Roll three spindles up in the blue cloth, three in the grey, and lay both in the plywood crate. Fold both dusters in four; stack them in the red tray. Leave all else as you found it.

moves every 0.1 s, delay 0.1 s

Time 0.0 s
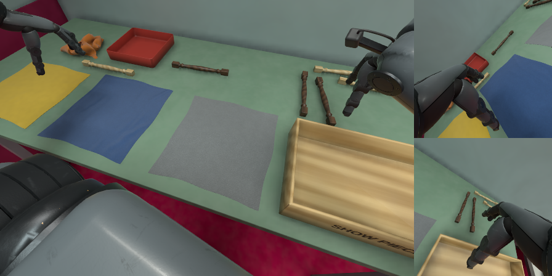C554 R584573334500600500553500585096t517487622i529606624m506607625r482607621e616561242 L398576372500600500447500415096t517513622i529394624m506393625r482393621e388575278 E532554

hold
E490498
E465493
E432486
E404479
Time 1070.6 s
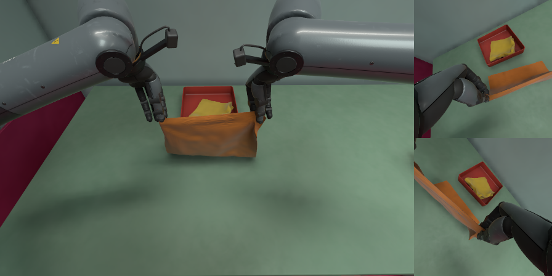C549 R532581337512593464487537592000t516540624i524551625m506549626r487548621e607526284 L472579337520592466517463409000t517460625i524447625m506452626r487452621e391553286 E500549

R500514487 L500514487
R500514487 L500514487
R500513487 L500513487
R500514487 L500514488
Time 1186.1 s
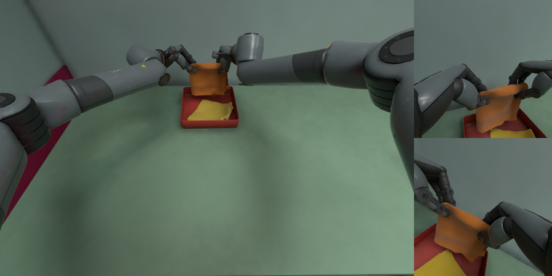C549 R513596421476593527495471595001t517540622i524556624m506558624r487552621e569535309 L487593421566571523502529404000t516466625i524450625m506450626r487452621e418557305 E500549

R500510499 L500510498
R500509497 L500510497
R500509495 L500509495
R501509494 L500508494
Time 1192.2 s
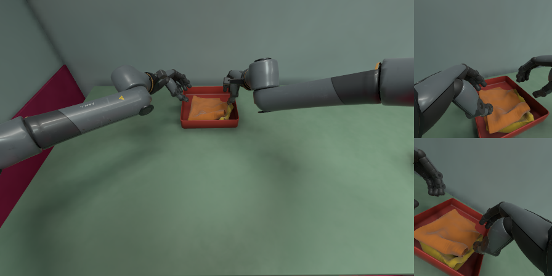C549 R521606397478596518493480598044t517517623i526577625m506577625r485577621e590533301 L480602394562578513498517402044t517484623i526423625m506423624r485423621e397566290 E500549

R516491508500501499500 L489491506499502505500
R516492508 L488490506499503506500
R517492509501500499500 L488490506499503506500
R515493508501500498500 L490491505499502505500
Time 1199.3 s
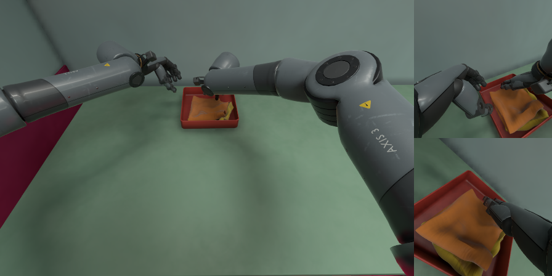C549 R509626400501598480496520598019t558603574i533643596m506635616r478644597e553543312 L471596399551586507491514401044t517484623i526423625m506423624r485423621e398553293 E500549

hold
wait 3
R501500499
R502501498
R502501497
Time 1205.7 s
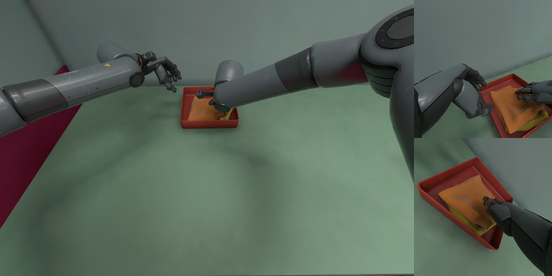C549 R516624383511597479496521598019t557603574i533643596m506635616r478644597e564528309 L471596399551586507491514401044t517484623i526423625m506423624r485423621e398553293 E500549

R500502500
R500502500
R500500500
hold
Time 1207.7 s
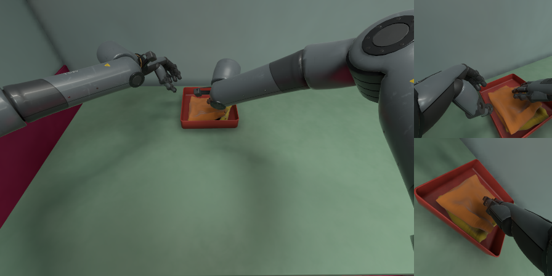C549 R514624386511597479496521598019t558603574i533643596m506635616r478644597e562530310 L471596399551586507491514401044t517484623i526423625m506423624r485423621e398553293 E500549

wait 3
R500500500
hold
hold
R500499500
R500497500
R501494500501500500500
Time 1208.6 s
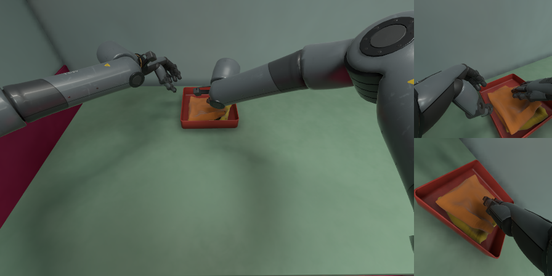C549 R514624386512597479496521598019t558603574i533643596m506635616r478644597e561531310 L471596399551586507491514401044t517484623i526423625m506423624r485423621e398553293 E500549

R501491501
R502488502501499500500
R504486504502499500500
R506486506504499500500
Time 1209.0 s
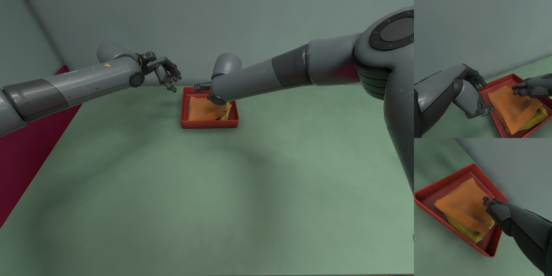C549 R514620387512597481495520598019t558603574i533643596m506635616r478644597e563529309 L471596399551586507491514401044t517484623i526423625m506423624r485423621e398553293 E500549

R508486508505498500500
R510486509505497500500
R511486511506497499500e506491496
R511487511506497499500e506492496
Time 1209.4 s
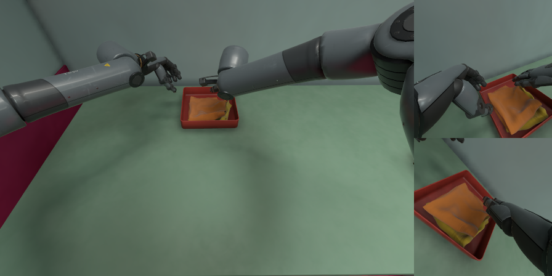C549 R518614391512599489492512599019t558603574i533643596m506635616r478644597e566526308 L471596399551586507491514401044t517484623i526423625m506423624r485423621e398553293 E500549

R510487511506497500500e507494497
R510489511506497500500
R509491510506497500500
R506494507504497500500
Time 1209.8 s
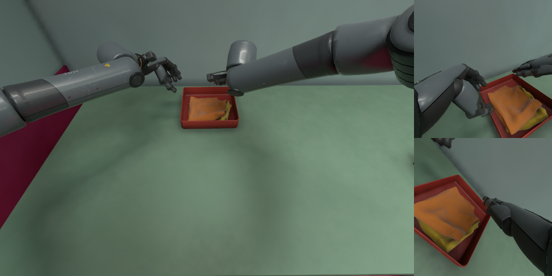C549 R523609396513599499487503599019t558603574i533643596m506635616r478644597e569523306 L471596399551586507491514401044t517484623i526423625m506423624r485423621e398553293 E500549

R503497504502498500500
R501499502
hold
hold
hold
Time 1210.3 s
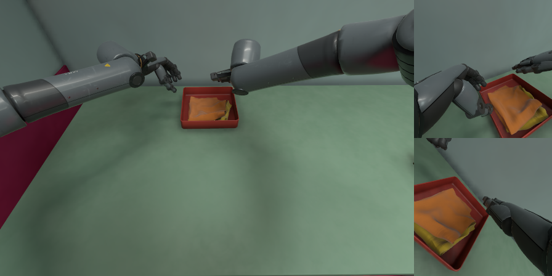C549 R524607398513599502485500599019t558603574i533643596m506635616r478644597e570523306 L471596399551586507491514401044t517484623i526423625m506423624r485423621e398553293 E500549

Rt511492505i499495506m500492504r500498502
Rt523468521i498484516m500457509r502480516
Rt514438538i497473522m500423489r507429519
Rt479416544i497474518m500425460r508404485
Rt446418530i498478512m500457452r506426455
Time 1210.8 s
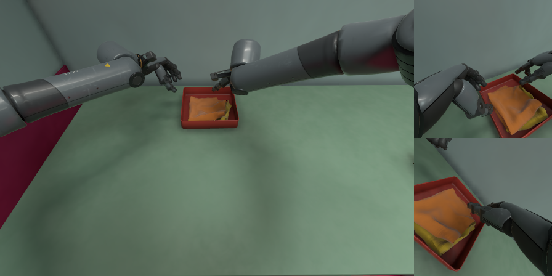C549 R524607398513599502485500599020t578560603i531622615m506570616r483593619e570523306 L471596399551586507491514401044t517484623i526423625m506423624r485423621e398553293 E500549

Rt446445511m500487470r502468456
Rt467470498r500494480
Rt485488497m500499497r500499493
Rr500500495
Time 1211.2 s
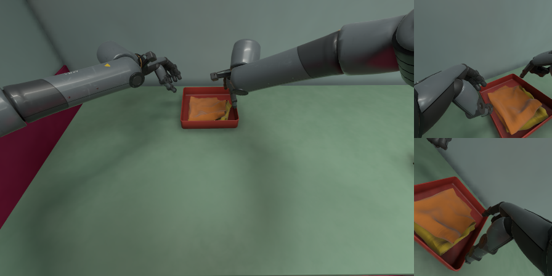C549 R524607398513599502485500599068t521490623i529606623m506544576r487540571e570523306 L471596399551586507491514401044t517484623i526423625m506423624r485423621e398553293 E500549

hold
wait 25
Rt500503501i500498501
R500500500501501500500t500509502i499489502
R499501500501502500500t500513501i498484501
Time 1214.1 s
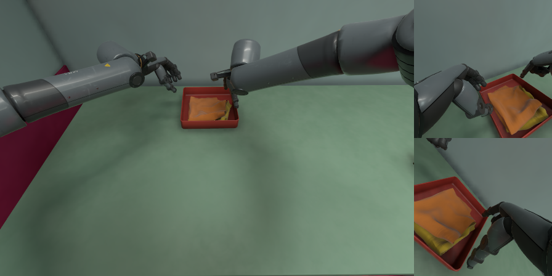C549 R524607398513599502485500599070t517488622i529605624m506544575r487540567e570523306 L471596399551586507491514401044t517484623i526423625m506423624r485423621e398553293 E500549

R498502499500503499500t500512500
R496504499500504499500t500501500i500502500
R495505500500505500500t500509500i500494500m500500499r500500499
R495506499500506500500t500502500i500499500m500500499r500501500
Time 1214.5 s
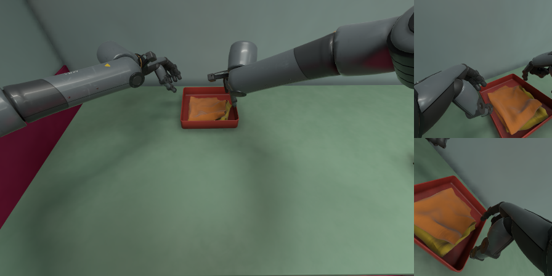C549 R523608398514599502489500599050t517501624i528591625m506544575r487540567e569523306 L471596399551586507491514401044t517484623i526423625m506423624r485423621e398553293 E500549

R495506499500506500500t500509500i499492500m500500499r500500499
R495506499500505500500t500514500i499488500m500500497r500500497
R495506499500505500500t500501500i500499500m500500501r500500501
R496505500500505500500t500495500
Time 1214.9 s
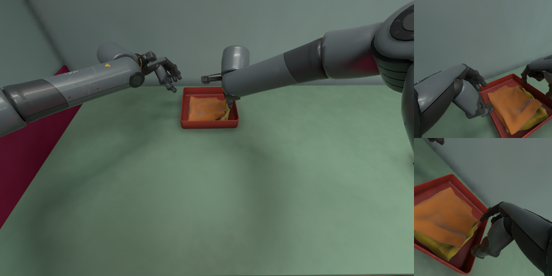C549 R521611398514599500498500600037t517510624i527583626m506544573r487540565e566525308 L471596399551586507491514401044t517484623i526423625m506423624r485423621e398553293 E500549

R497505500500504500500i501507499r500500502
R497506499500504500500
R497506499501504500500i500501500
R497505500501504500500
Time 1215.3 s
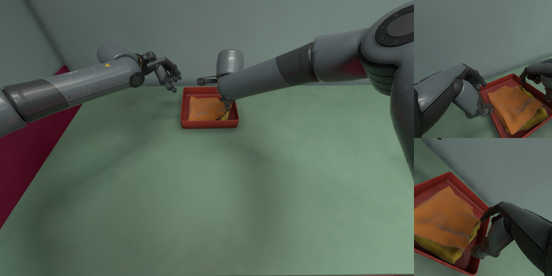C549 R519614397514599499505500600043t517506624i527587625m506544575r487540567e563527308 L471596399551586507491514401044t517484623i526423625m506423624r485423621e398553293 E500549

R498505500500504500500
R498504500500503500500
R498503499500502500500
R499502499
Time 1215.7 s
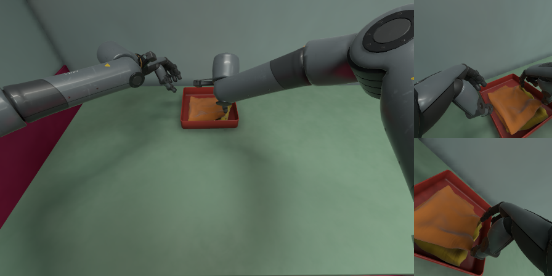C549 R518616398514599499510499599044t517505624i527587625m506544575r487540567e561529309 L471596399551586507491514401044t517484623i526423625m506423624r485423621e398553293 E500549

hold
hold
hold
R500500501500501500500
R499500501500502500500e494499500
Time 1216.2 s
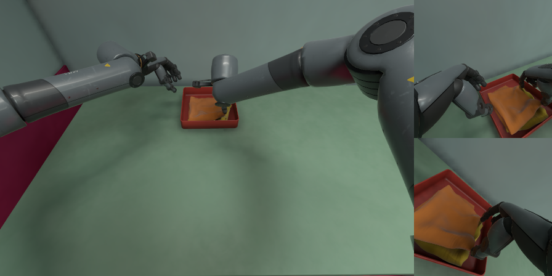C549 R518616397514599499511499599044t517505624i527587625m506544575r487540567e561529309 L471596399551586507491514401044t517484623i526423625m506423624r485423621e398553293 E500549

R498500501501503499500
R498500502502504499500
R498501503502504500500
R498502503501504500500
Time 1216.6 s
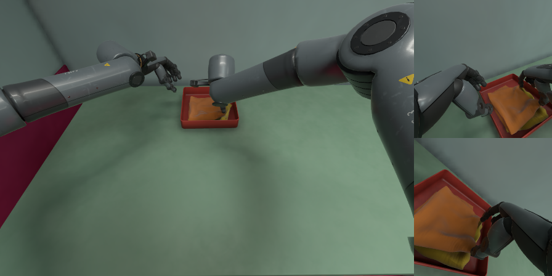C549 R517616398515599500516498599044t517505624i527587625m506544575r487540567e558529309 L471596399551586507491514401044t517484623i526423625m506423624r485423621e398553293 E500549

R498503502501504500500
R498504501501504500500
R499504501
R499505501501502499500
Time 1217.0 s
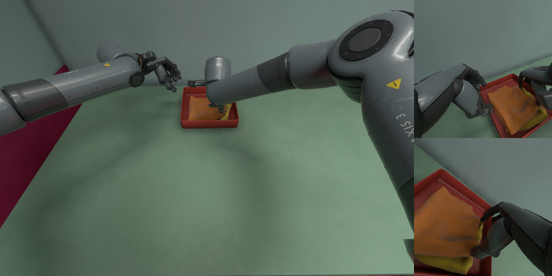C549 R516618399514599500522496597044t517505624i527587625m506544575r487540567e556531310 L471596399551586507491514401044t517484623i526423625m506423624r485423621e398553293 E500549

R500505500
R500505499
R500505500
R500505500
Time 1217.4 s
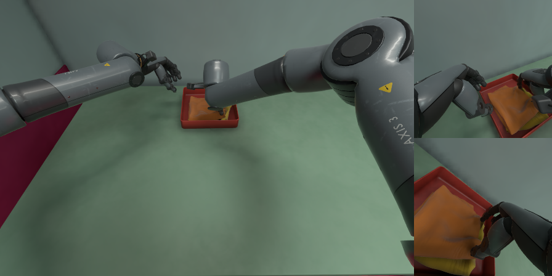C549 R516620399515599501523496597044t517505624i527587625m506544575r487540567e555533310 L471596399551586507491514401044t517484623i526423625m506423624r485423621e398553293 E500549

R501505500
R500504500
R500502500
R500501500
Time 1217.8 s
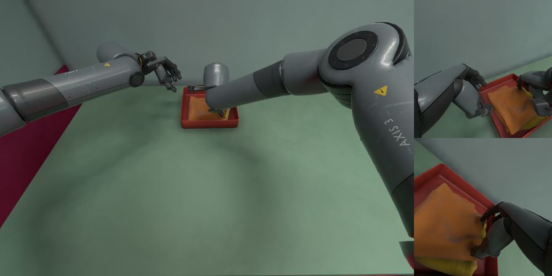C549 R516622399515599501523496597044t517505624i527587625m506544575r487540567e554534311 L471596399551586507491514401044t517484623i526423625m506423624r485423621e398553293 E500549

hold
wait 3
R500500499
R500501499
R500502500
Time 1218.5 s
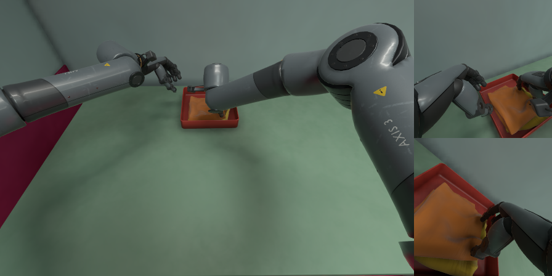C549 R516622399515599501523496597044t517505624i527587625m506544575r487540567e554535311 L471596399551586507491514401044t517484623i526423625m506423624r485423621e398553293 E500549

R500503500
hold
R500502500t500499500i500499500
R500503500t500506500i499493500m500500498r500500499
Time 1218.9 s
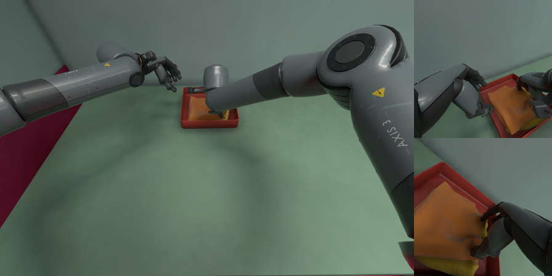C549 R516623399515599501523495597044t517505624i527587625m506544575r487540567e554535311 L471596399551586507491514401044t517484623i526423625m506423624r485423621e398553293 E500549

Rt500512500i499487500m500500497r500500497
R500502500t501515499i499486499m500500497
R500502500m500500497r500500497
Rt500495500i501507500m500500503r500500502
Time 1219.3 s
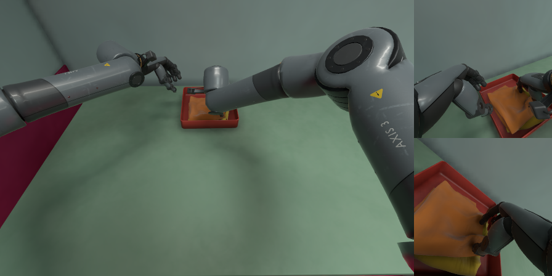C549 R516624399515599501523496597028t517515624i526575625m506544572r487540564e554536311 L471596399551586507491514401044t517484623i526423625m506423624r485423621e398553293 E500549

R500501500t499484500i501515500r500500503
R500502500t499482499i501513500m500500503
Rt500491500
R500501500t500499500
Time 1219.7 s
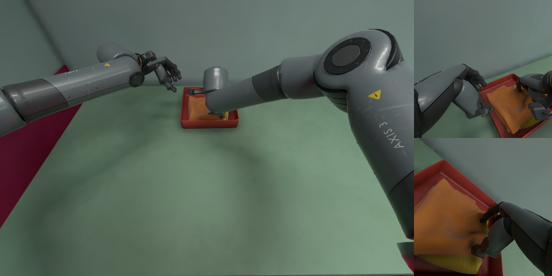C549 R516625399515599501523496597043t517505623i527585625m506544575r487540566e554537311 L471596399551586507491514401044t517484623i526423625m506423624r485423621e398553293 E500549

hold
R500501499t500502500
Rt500502500
R501501500
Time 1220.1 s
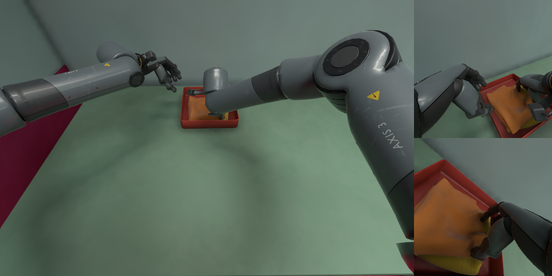C549 R516625399515599501523496597045t517504623i527587625m506544575r487540566e554537311 L471596399551586507491514401044t517484623i526423625m506423624r485423621e398553293 E500549

R501502500
R500502500
hold
R500501500
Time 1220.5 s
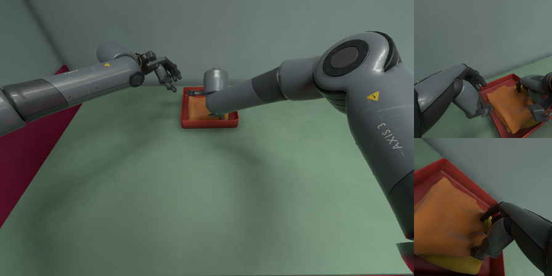C549 R516626399515599501523496597044t517505623i527587625m506544575r487540566e554537311 L471596399551586507491514401044t517484623i526423625m506423624r485423621e398553293 E500549

R500502500
hold
Rt501501500
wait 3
Ri500501501
hold
R500501500501500500500
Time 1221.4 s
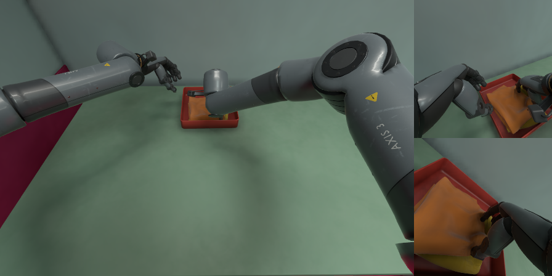C549 R516626399515599501523496597044t517505623i527588625m506544575r487540566e554538311 L471596399551586507491514401044t517484623i526423625m506423624r485423621e398553293 E500549

R500501500502500500500
hold
R501502500501500500500
R501502500501500500500i500500499
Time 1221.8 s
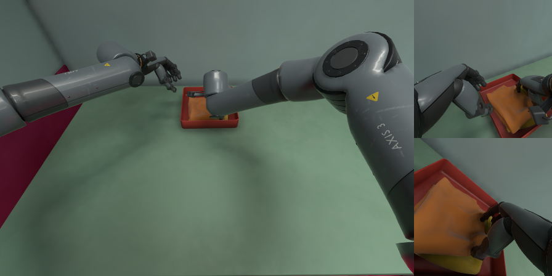C549 R516626399515599503523494597044t517505623i527588626m506544575r487540566e554537311 L471595399551586507491514401044t517484623i526423625m506423624r485423621e398553293 E500549

hold
R500502500
hold
hold
hold
Rt501501500
Rt501502500
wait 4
R500503501t501497501i501505500
R500503502t501492501i501510500
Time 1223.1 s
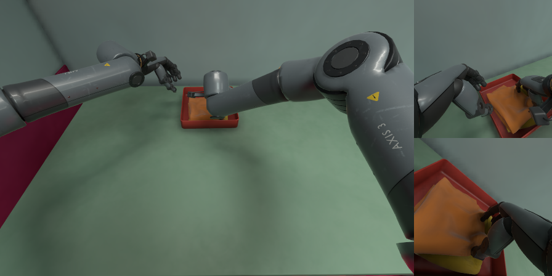C549 R516626399515599503523493597044t517506623i527588625m506544575r487540566e554537311 L471595399551586507491514401044t517484623i526423625m506423624r485423621e398553293 E500549

R500502503t501492500
R500503503t502492500i501507500e494500500
R500503502i500501500e495500500
R500502501t502496499i500498500
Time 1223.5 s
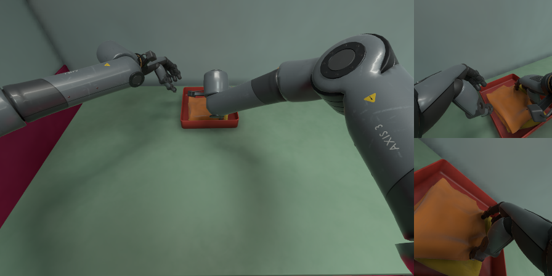C549 R516627401515599503523494597056t517499624i528598625m506544575r487540566e553538311 L471596399551586507491514401044t517484623i526423625m506423624r485423621e398553293 E500549

Rt501499500
Rt500507501i500492501m500500499r500500499
Rt500514501i499487501m500500497r500500497
Rt500510501i500492501
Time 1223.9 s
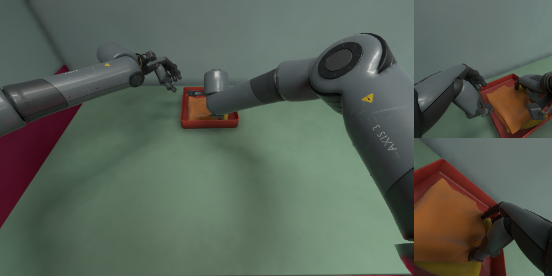C549 R516626401515599503523494597056t517497624i528595625m506544575r487540566e553538311 L471596399551586507491514401044t517484623i526423625m506423624r485423621e398553293 E500549

Rt500506500i500498500m500500497r500500497
Rm500500497r500500497
Rt500501500i500502500m500500497r500500497
Rt501501500r500501498
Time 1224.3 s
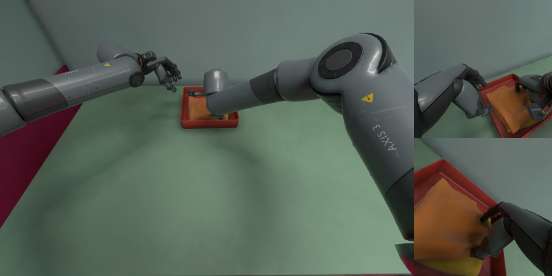C549 R516626401515599503523494597046t516504624i527588626m506544570r487540562e553538311 L471595399551586507491514401044t517484623i526423625m506423624r485423621e398553293 E500549

Rt501500500r500501500
Ri500501500m500500501r500500502
Rm500500502
Rt501506500i500495500
R500501500t501513500i499489500m500500499r500500499
R500500500t501517500i499485499m500500497r500500497
R500498500500500500500t501514499
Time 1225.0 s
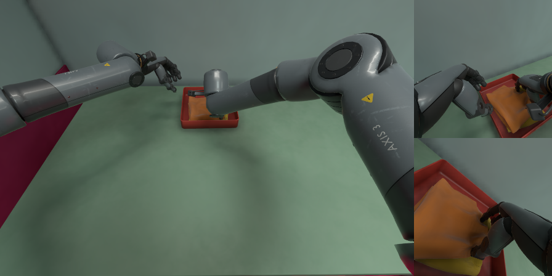C549 R516626401515599503523494597041t516506624i527585626m506544570r487541562e553538311 L471595399551586507491514401044t517484623i526423625m506423624r485423621e398553293 E500549

R500496500t501510498i500492498m500500497r500500497
R500494500499500500500t500506499i499495499m500500497
R501492499r500501498
R502491499500499500500m500501499r500501500
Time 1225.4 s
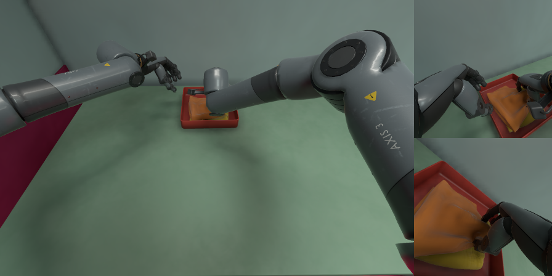C549 R516625401515599502523494597020t518522623i526572624m506544566r487541559e553537311 L471596399551586507491514401044t517484623i526423625m506423624r485423621e398553293 E500549

R503490500500498501500m500500501r500501501
R503487500500498502500m500500503r500500503
R504485500500497503500m500500504r500499503
R506484500501496503500t499496501i500503501m500499508r500498507
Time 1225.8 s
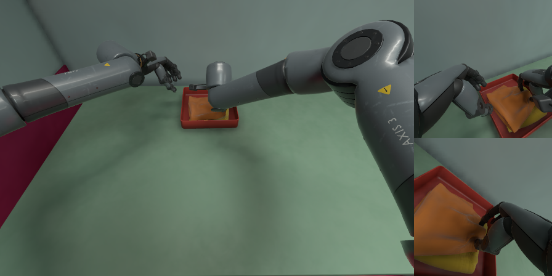C549 R517620401513599502521495598018t517523623i526571624m506544566r487542559e556533310 L471596399551586507491514401044t517484623i526423625m506423624r485423621e398553293 E500549

R509484500501495503500t500490501i501509501m500500506r500500506
R509486501501495503500t500486500i501513500m500500505r500500504
R506493501t500484500i501515500
R502499500
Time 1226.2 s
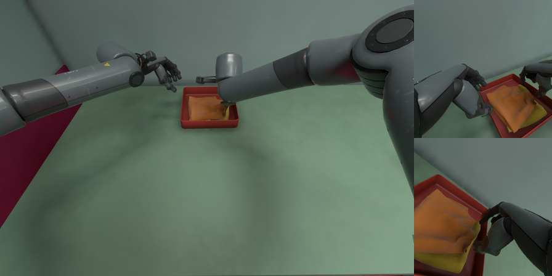C549 R520614401509599505515494599031t517514624i526579625m506544574r487541566e563528309 L471596399551586507491514401044t517484623i526423625m506423624r485423621e398553293 E500549

hold
R500500500i500502500
R500499500t500503500i500497500
R499499500i499495500 L498499499
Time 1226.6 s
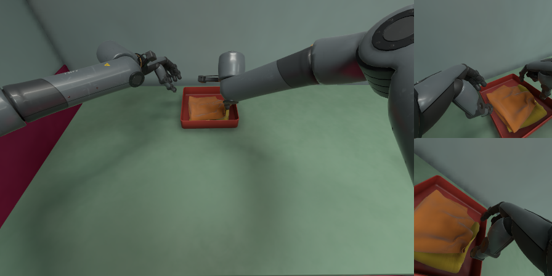C549 R521613401508600505514494599047t517503624i527589625m506544575r487541566e564528309 L471596399551586507491514401044t517484623i526423625m506423624r485423621e398553293 E500549

R498500500500501501500 L495498498499500499500
R496500499500502502500t500503500 L490497495498500497500
R494499499499502502500t500499500i500499500 L485496493498500496500
R492498499499502503500t500505500i499493500m500500498r500500499 L482494492498500496500
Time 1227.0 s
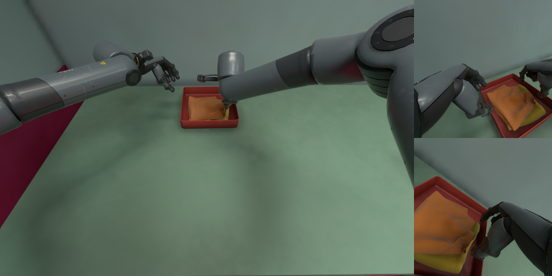C549 R520613401507600505516494599041t517506624i527585625m506544575r487541566e563528309 L469595398553585506491512401044t517484623i526423625m506423624r485423621e396552292 E500549

R491498499499503504500t500502500i500499500m500501500r500500501 L480494492497499496500
R491498499499503504500t501505500i500495500m500500499r500500499 L479494491497499495500
R491499499499503503500t500499500i500503500m500500501r500500501 L479494491497500495500
R490499499499504503500t500499500 L479493491497500495500
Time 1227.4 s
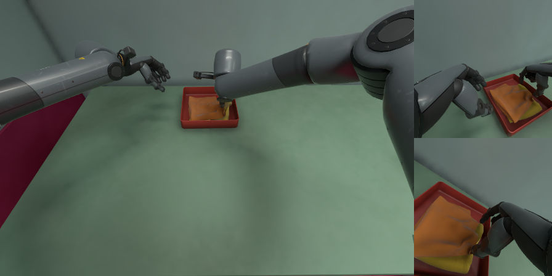C549 R516612401502600503520497598037t517509624i527581625m506544574r487540566e562529309 L460592394558581504493509401044t517484623i526423625m506423624r485423621e391551286 E500549

R489499498499504504500 L480494490497500495500
R489500498498503504500 L480494489497499495500
R488501499498504504500 L481494488498499494500
R486502499498504503500 L482493487498499494500
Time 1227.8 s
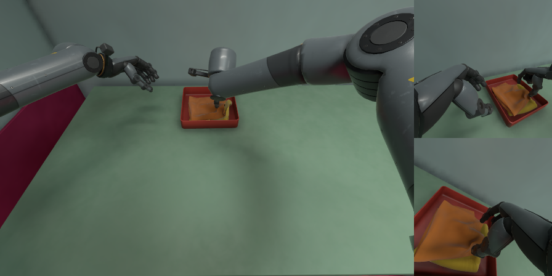C549 R511612400497600501525500597039t517509624i527583625m506544575r487540567e560530310 L451590390565576501495506400044t517484623i526423625m506423624r485423621e386550281 E500549

R485504499498504503500e487505502 L482494486498498494500e490493483
R484504499498504504500e487504501 L482494485498498493500
R484504499498505504500 L483494485498499493500
R484505499498505503500 L484494485498499493500
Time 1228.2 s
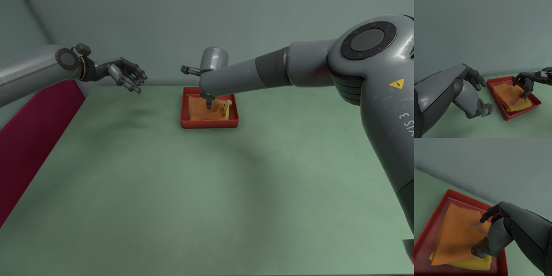C549 R504614400491600498531505595039t517508624i527583625m506544575r487540567e555532310 L444587384572570501498504400044t517484623i526423625m506423624r485423621e381548273 E500549

R485506499498504503500 L484494486498498493500
R485508499499504503500 L485495487498499494500
R486511499499504503500 L487496488499499495500
R489513499499503503500 L490498490499500496500
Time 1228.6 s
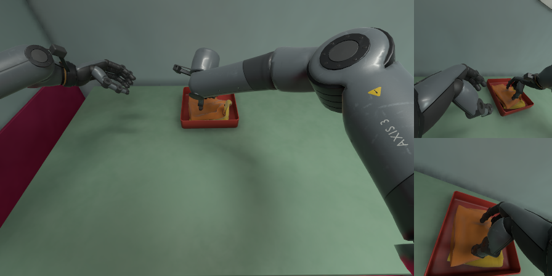C549 R497616399486599496537509592039t517508624i527584625m506544575r487540567e550536311 L437584377578562501500501400044t517484623i526423625m506423624r485423621e378547265 E500549

R491512499499503502500 L493499492499500496500
R494509499 L496499495
R497506499500501501500 L498500497
R498502500
